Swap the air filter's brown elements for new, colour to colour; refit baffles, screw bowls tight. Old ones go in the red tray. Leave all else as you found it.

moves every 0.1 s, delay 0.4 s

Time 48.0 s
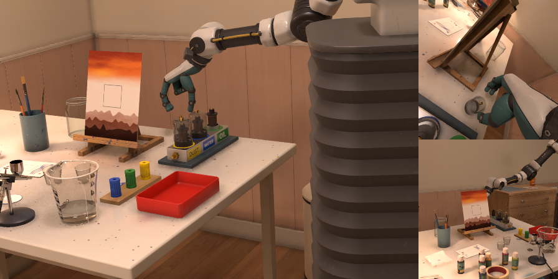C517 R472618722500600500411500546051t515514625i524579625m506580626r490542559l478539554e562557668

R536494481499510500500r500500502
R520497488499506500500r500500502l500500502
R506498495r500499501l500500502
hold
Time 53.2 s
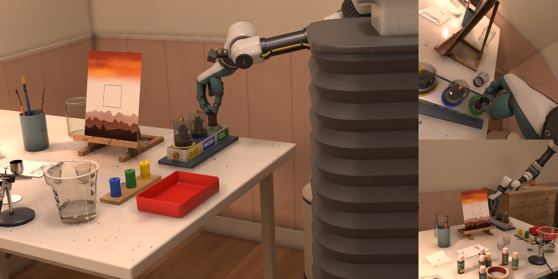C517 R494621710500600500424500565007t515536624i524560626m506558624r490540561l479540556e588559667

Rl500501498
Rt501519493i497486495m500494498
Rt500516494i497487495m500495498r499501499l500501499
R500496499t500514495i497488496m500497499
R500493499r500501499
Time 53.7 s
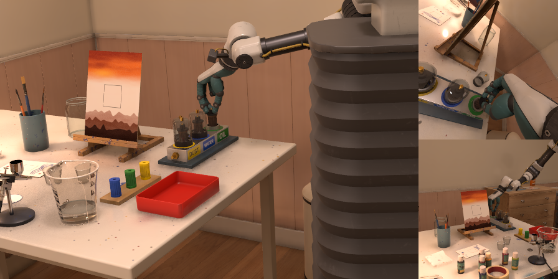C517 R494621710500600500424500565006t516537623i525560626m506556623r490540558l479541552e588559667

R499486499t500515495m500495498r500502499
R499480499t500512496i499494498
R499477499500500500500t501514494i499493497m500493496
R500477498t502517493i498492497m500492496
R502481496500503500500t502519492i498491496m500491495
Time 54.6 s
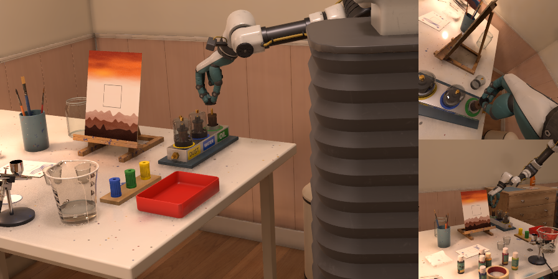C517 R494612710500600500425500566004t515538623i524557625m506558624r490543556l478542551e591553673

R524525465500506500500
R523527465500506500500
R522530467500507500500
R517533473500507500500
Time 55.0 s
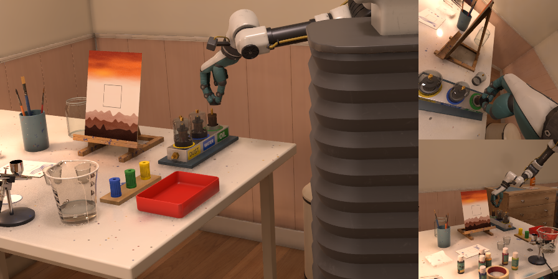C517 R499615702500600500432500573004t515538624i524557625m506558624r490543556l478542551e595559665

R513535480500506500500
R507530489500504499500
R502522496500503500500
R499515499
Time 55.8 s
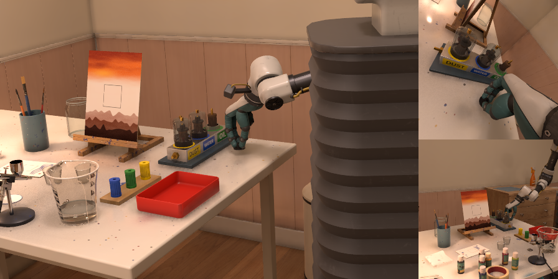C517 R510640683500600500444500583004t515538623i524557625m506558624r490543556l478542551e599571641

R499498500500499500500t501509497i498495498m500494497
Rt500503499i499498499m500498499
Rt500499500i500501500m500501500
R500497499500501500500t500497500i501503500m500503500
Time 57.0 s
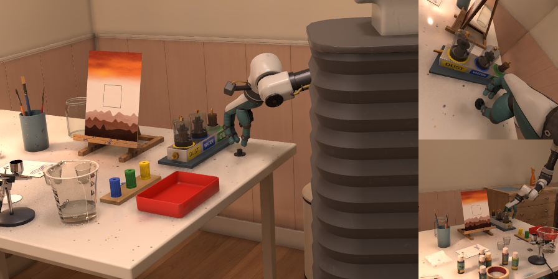C517 R510635684500600500442500581027t515527624i524568625m506569625r490541559l479541553e601569645

R476473533500493500500
R478477531500493500500r500500501l500500501
R482481525501493500500r500500501
R488486517501494500500
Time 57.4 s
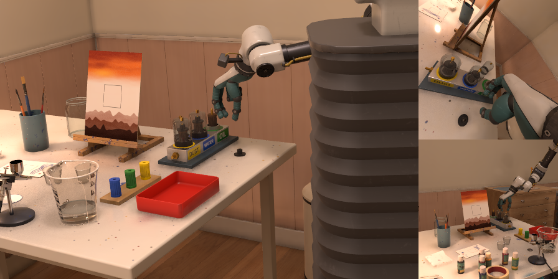C517 R502618696500600500433500574030t514525624i523569625m506570625r490541564l479539558e597559665

R495492508
hold
R500499499
hold
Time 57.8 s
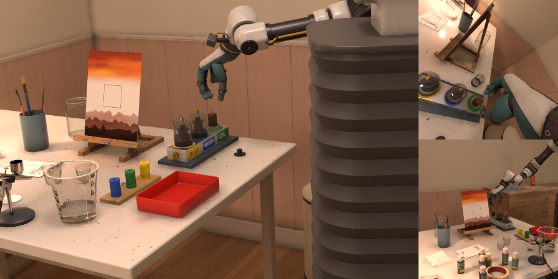C517 R495610708500600500427501568030t514525624i523569625m506570625r490541566l478539559e592553673

R500500499
R500509498500499500500
R500518498
R500521499
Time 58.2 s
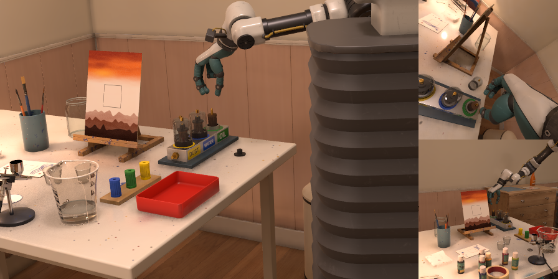C517 R494609710500600500425500566030t514525624i523569625m506570625r490540566l478539559e591551675

R499522499
R500522499
R500521499
R500518499
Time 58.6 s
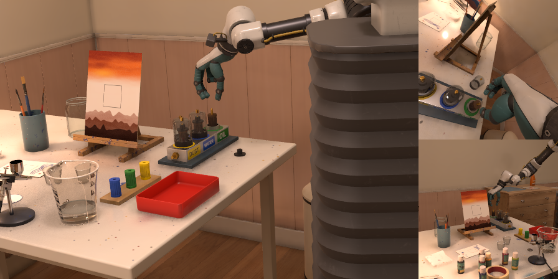C517 R494613710500600500424500565030t514525624i523569625m506570625r490540566l478539559e590554672

R500513499
R500507499
hold
hold
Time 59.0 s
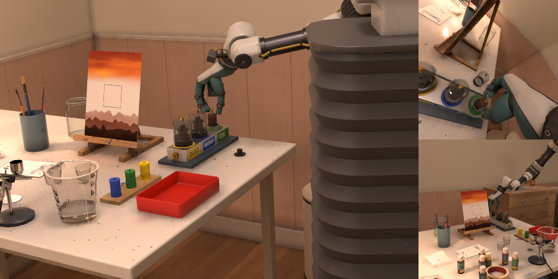C517 R494623710500600500424501565030t514525624i523569625m506570625r490540566l478539559e587560666

hold
Rt501506500i500495500m501495500
hold
Ri500495500m500495500
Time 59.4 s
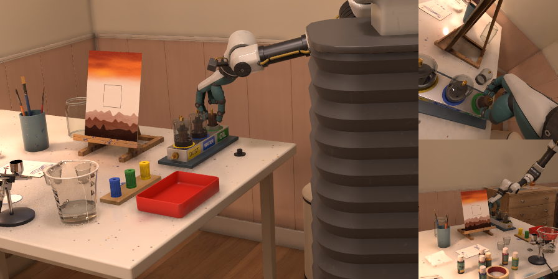C517 R494627710500600500424500565030t514525624i523569625m506570625r490540566l478539559e585561664

Rt500505500i500495500m500495500
Rt500499500i500495500m500494500
Rt500505499i500497499m500497499
Rt501516494i499493497m499493496r500500498l501501499
Rt503527490i498489496m499489494r500500497l501501497
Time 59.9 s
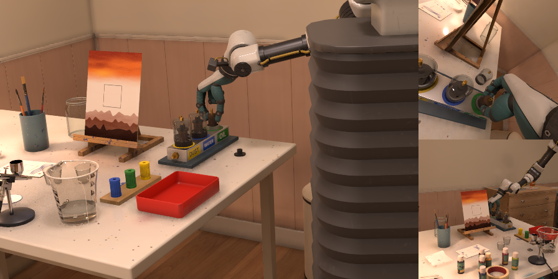C517 R494627710500600500424500565020t515530625i524564626m506564626r490540566l478539559e585561664

R500498499t503529489i498488496m499487494
Ri498487495r500500497l501500497
Rr500500497
Rl500500498
Rr500500497l500500498
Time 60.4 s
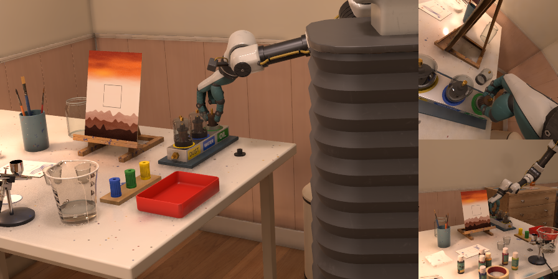C517 R494627710500600500424500565016t515531624i524562625m506563625r490541564l479539558e585562664

R500496499
R500493499i498488496m500487494r500501497l500501498
R500487499
R499477499500500501500
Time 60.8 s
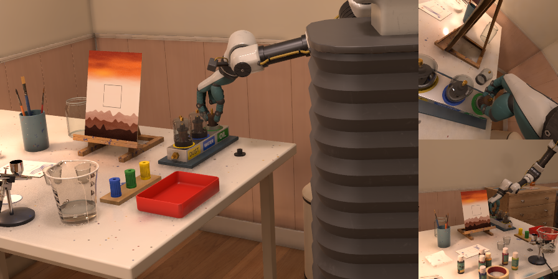C517 R494627710500600500424500565015t516532624i524561625m506563625r490540561l479540554e585562664

R499469499i497487495r499501498l500501499
R500466499
R500462499501499500500
R499464499500497500500
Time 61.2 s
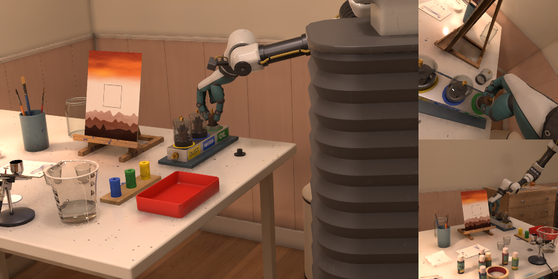C517 R494626710501600500424501565016t516532624i524562625m506563625r490541558l479540552e586561665

R498470492500493500500
R498481482500487499500
R495490471500483500500
R492494462500481500500
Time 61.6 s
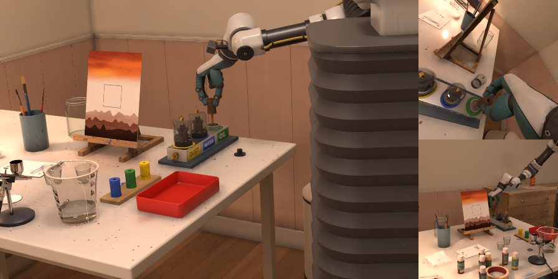C517 R494612710500600500424500565016t516532624i523562625m506563625r490542556l478541551e591552675

R491495456499481500500
R490495455499482500500
R490498454500482500500
R490500454500482500500
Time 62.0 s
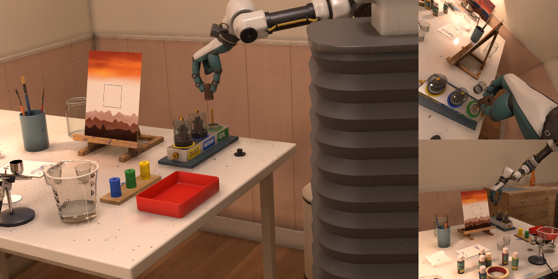C517 R492605704500600501414499551015t516532624i523562625m506563625r490542556l478541551e593548678

R490501454500482500500t501527489r500501499
R490502454500481500500
R491503455500481499500
R490504454500481500500
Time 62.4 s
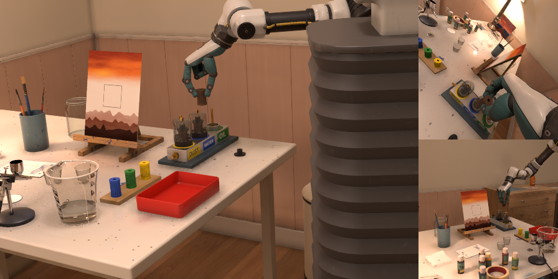C517 R487604685500600500403500526015t516532624i523562625m506563625r490542556l478541551e591556670

R490505455500482500500
R490507455500482500500
R491508456500481500500
R491510456500481500500
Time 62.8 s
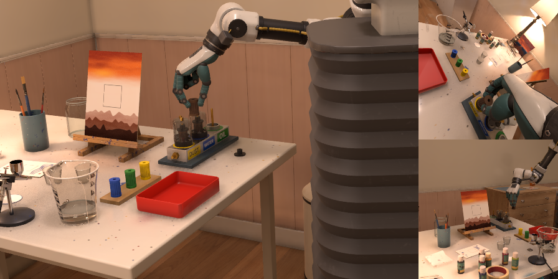C517 R482605666500600500400500498015t514532624i523562625m506563625r490543556l478541551e585566657

R491513456500482500500
R491515457500482500500
R492519460499481500500
R493523466499481500500
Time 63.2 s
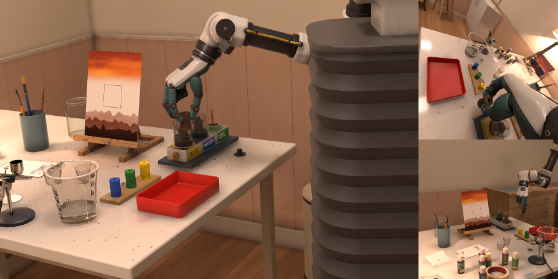C517 R477608647500600500404500471015t514532624i523562625m506563625r490543556l478541551e576574640

R495525477500484500500
R498525488500488500500
R500518495500492500500
R500508499
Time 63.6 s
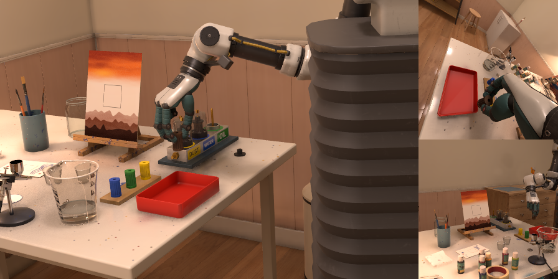C517 R472617627500600500418500443015t514532624i523562625m506563625r490543556l478541551e566576623

hold
hold
hold
R501508499t504527489i499488496m499486494
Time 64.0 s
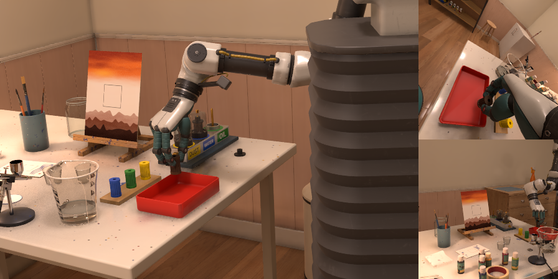C517 R471626623500600500428500431015t514532624i523562625m506563625r490543556l478541551e563576621

R501518499
R501520499
R500517500
R500513499
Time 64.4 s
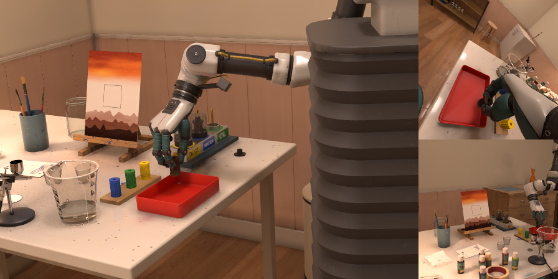C517 R471627623500600500428500431015t514532624i523562625m506563625r490543556l478541551e563576621

R501509499
R501504499
hold
hold
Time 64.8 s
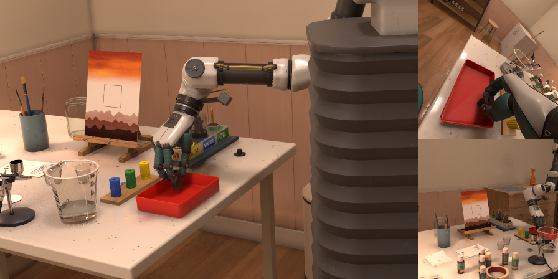C517 R471635623500600500428500431015t515532624i524562625m506563625r490543556l478541551e562575621

Rt502520492i498491497m500489495
R500499499500501500500t500507498i499497499m500496499
R500498499t500499500i500501500m500501500
R500496499500499500500t500497500i500503500m500503500
R501488499t500496500i500505500m500505500
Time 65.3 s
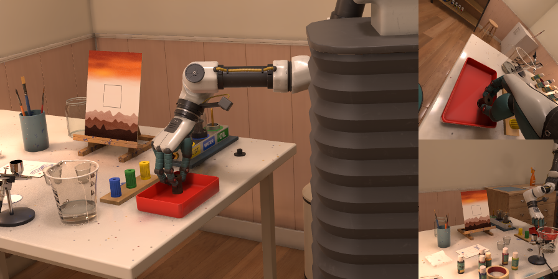C517 R471637623500600500428500431015t515532624i524562625m506563625r490543556l478541551e562575621

R500478500501501500500t500493500i500507500m500507500r500500503l500499502
R498476500500507500500t500495500i500504500m500503500r500499504l500498505
R494478500500513500500t500498500r500498507l500499504
R485483503500516500500r500499504
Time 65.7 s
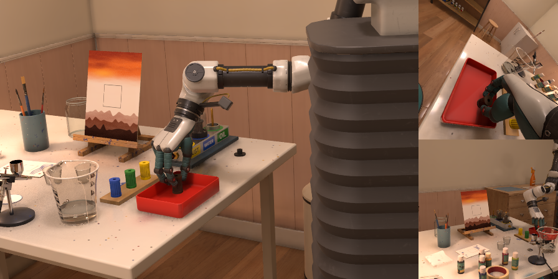C517 R471635623500600500428500430022t515528624i524565625m506566625r490543556l478541551e562575621

R475487505500518500500r500501503l501500502
R467491507500519500500r500500502
R463495509500520500500r500500502
R461498510501520500500r500500502l500500502
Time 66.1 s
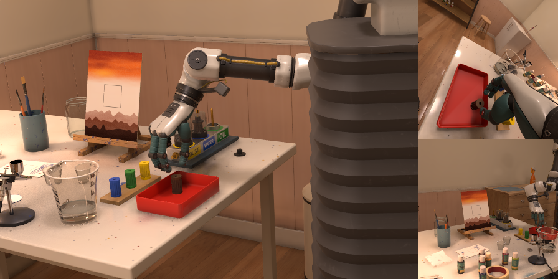C517 R469627623500600500420500441031t515524624i524569625m506570625r490541561l478540555e564576620

R463500509501519500500r500500502
R468500507501519501500
R476500505501518501500r500499501l501500501
R487499502500512501500
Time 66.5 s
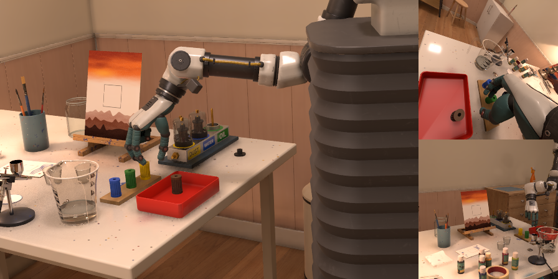C517 R455625628500600499406500466030t515524624i524569625m506570625r490541564l479540557e555574618

hold
hold
hold
hold
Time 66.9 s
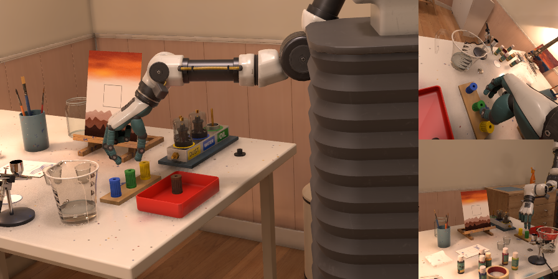C517 R443625631500600500400500491030t515524624i524569625m506570625r490541566l479540559e544569616

R503500501
R505502503
R504507503
R502513500501500499500
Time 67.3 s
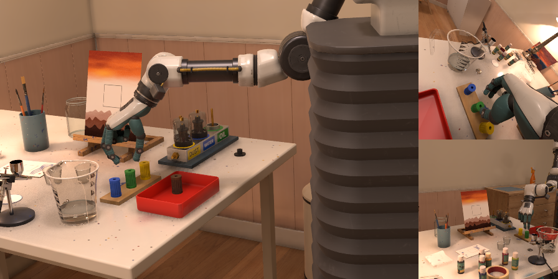C517 R442625631499600500400499493030t515524624i524569625m506570625r490540566l479540559e543569615

R501516499
R501515499500500500500
R501513499
R501509499
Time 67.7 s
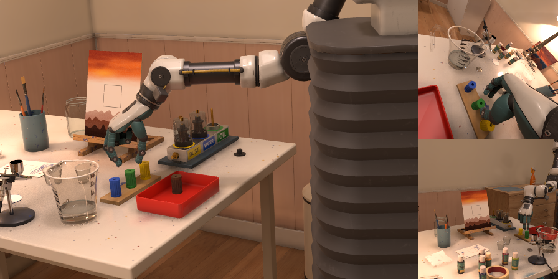C517 R444628633500600500400500493030t515524624i524569625m506570625r490540566l479540559e544569616

R501504499
R501500499
hold
hold
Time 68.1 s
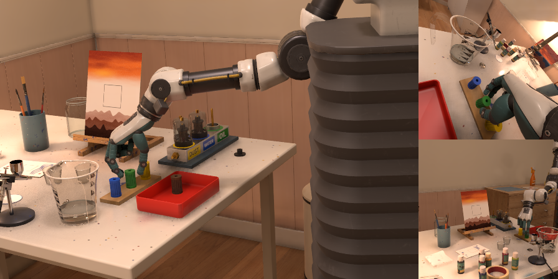C517 R444635633500600500400500493030t515524624i524569625m506570625r490540566l479540559e543569616

Rt500505500i500496500m500495500
hold
Rt500505500i500496500m500495500
Rt500504500i500496500m500494500
Rt500504500i500496500m500494500
Rt500499500i500496500m500500499
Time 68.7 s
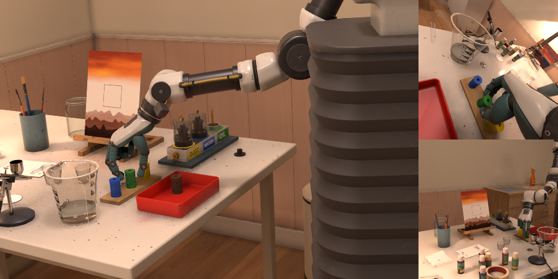C517 R444636633500600500400500493028t515525624i524568625m506568626r490540566l479540559e542569616

Rm500501499
Rt501510497i499498499m500494498r500500499
Rt501517495i498496498m500491497r500500497l500500497
Rt501512497i499497499m500493498
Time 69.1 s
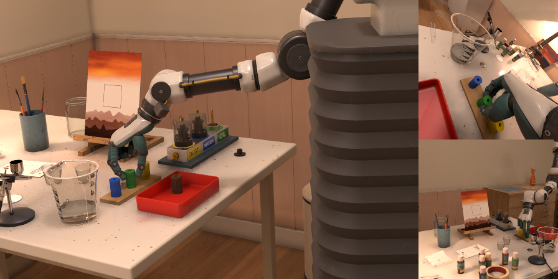C517 R444636633500600500400500493019t515529625i524563625m506563626r490540566l479540559e542569616

Rt501512497i499496499m499493498r500500497
Rt501514496i499495498m499492497r500500497l501500498
Rt501515496i499494498m499491497l501501498
Rr500500497l501501498
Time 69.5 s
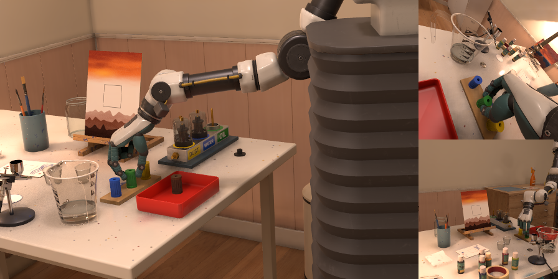C517 R444636633500600500400500493017t515530624i524562625m507562626r490540565l479540559e542569616

Rt500515496l500500498
R500493499r500501497l500500498
R500483499
R501474501500502500500m500491496r500501498l500501498
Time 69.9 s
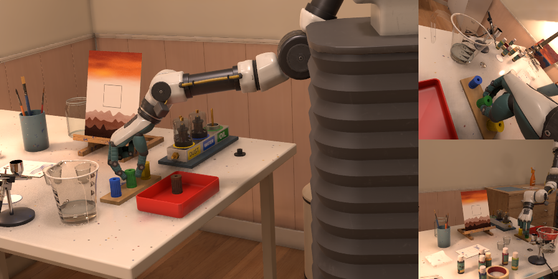C517 R444636633500600500400500493017t516530624i523562625m506562626r490540561l479540555e542569616

R502468504500505500500
R505465513500507500500r499501498
R509465525500509500500
R512468536500510500500r500501499l500501499
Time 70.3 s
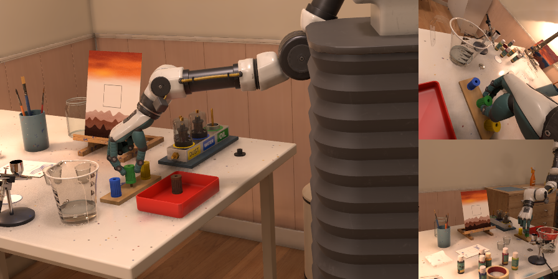C517 R444631633500600500400500493017t515531624i524562625m506562626r490541558l479540553e543569616

R513473542500511500500t500517495m500490496r500501499
R515477544500511500500i499493498
R517480544500510500500
R520482545501510500500
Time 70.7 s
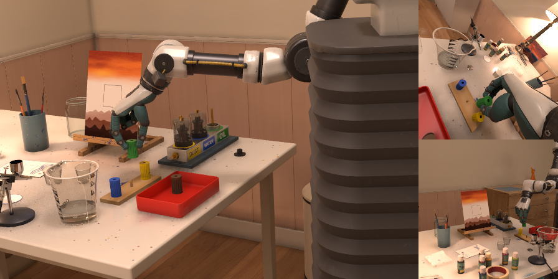C517 R446618640500600500400500505017t515530624i524562625m506562626r490542556l478541551e546571618

R521484544501510500500m499489495
R522486544500510500500
R524488543500510499500
R526489542500511499500
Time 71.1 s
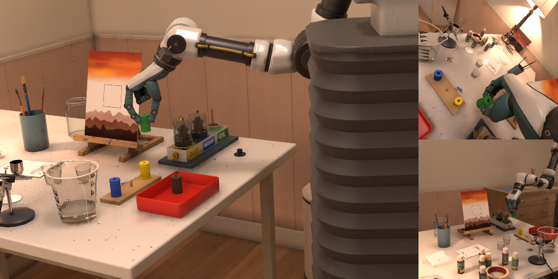C517 R455608662500600500402500522016t515530624i524562625m506562626r490543556l478542551e555571635

R528490541500511500500
R530492540500510500500t500518494
R532494540501510500500
R533496538501510500500
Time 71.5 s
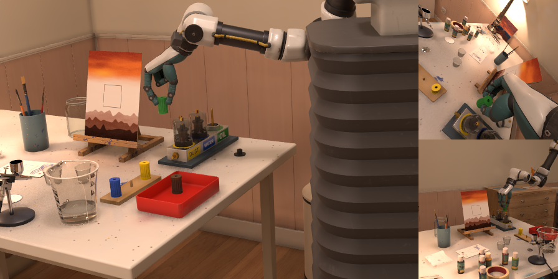C517 R464604678500600500406500535016t515530624i524561625m505562626r490543556l478542551e562569647

R535498537500511500500t501519494m500489495
R533502534500511500500m500488495
R529507528500510500500t501520494i499493498
R521511519500508500500
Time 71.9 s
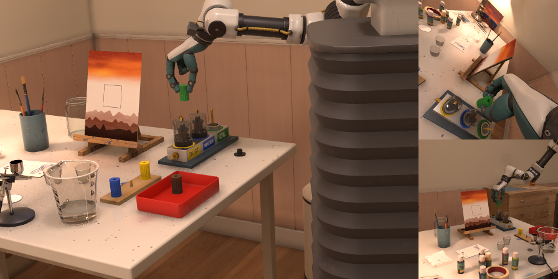C517 R478601696500600501413500549016t515531624i524561625m505562626r490543556l478542551e576562664

R510514509500506500500
R503512502500504499500
R500506499
hold
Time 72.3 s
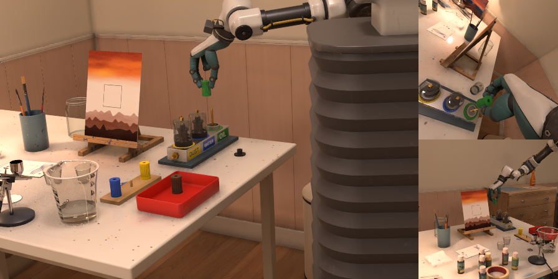C517 R492603709500600500421500562016t515531624i524561625m506562626r490543556l478542551e590548678

hold
hold
R499503499501500501500
R499508499
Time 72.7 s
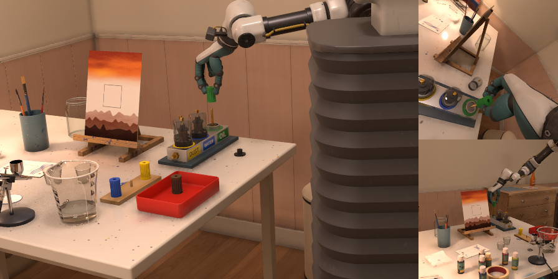C517 R494608710500600500424501565016t515531625i524562625m506562626r490543556l478542551e591550676

R500509498
R500507498
R500505499
R500504499
R500504499
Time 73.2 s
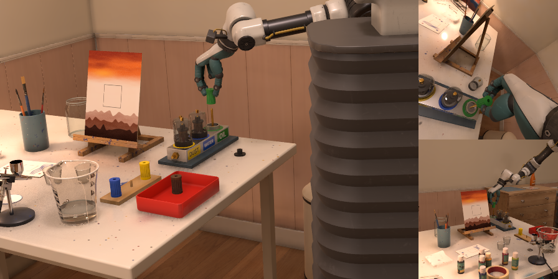C517 R494610710500600500424499565016t515531625i524562625m506562626r490543556l478542551e591552674

R500503499
R499501499
Rt501520493m500487494
R500500499
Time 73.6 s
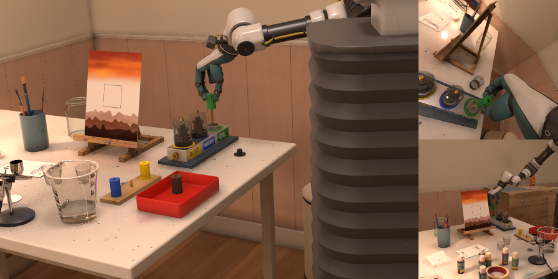C517 R494613710500600501424499565016t515531625i524562625m506562626r490543556l478542551e590554672

hold
R500501499
R500506499
R500512499
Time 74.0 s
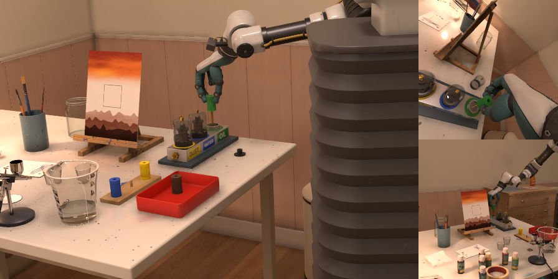C517 R494614710500600501424499565016t515531625i524561625m506562626r490543556l478542551e590555671

R500517499
R500519499
R500520499
R500519499
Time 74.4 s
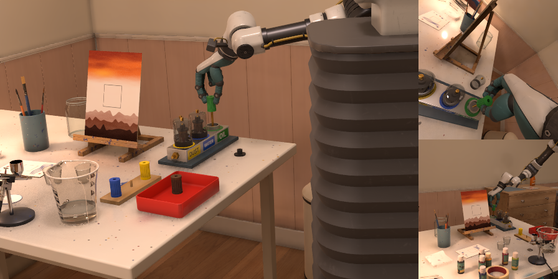C517 R494615710500600501424499565016t515531624i524561625m506562626r490543556l478542551e589556671

R500516498
R500513498
R500510499
R500507499
